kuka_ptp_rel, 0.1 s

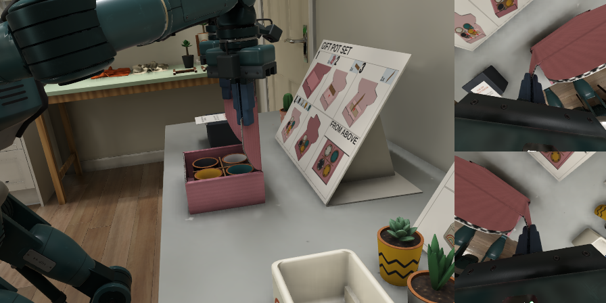R joints 99 31 -89 78 -83 97 2, 538 -161 185, 0 0 -100, 72 -69 0, 2. L joints 96 14 -83 68 -88 100 7, 540 55 187, 0 0 -100, -74 -68 0, 2. Torso joints 334. Base. Camera 431 -792 363, 10 93 -35, 98 -14 -10

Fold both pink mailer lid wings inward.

R: PTP_REL {A1 0.07, A2 -0.23, A3 -0.07, A4 0.29, A5 0.08, A6 -0.02, A7 4.58}
R: GRIP(4.0)
L: PTP_REL {A1 0.03, A2 -0.12, A3 -0.03, A4 0.30, A5 0.11, A6 0.03, A7 4.50}
L: GRIP(4.0)
